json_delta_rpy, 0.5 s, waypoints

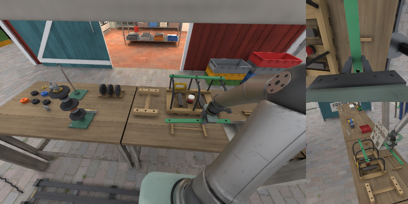R 451 -151 953, 15 1 -99, -99 -6 -15, 28. Base. Camera 13 157 1554, 70 6 -72, 8 -100 0

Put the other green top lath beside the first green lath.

{"arm": {"position": {"x": 158.6, "y": -14.5, "z": 123.3}, "rotation": {"roll": 0.0, "pitch": 0.5, "yaw": -2.2}, "grip": 0.00}, "base": {"forward": 0.0, "left": -0.1, "turn_left": 0.0}}
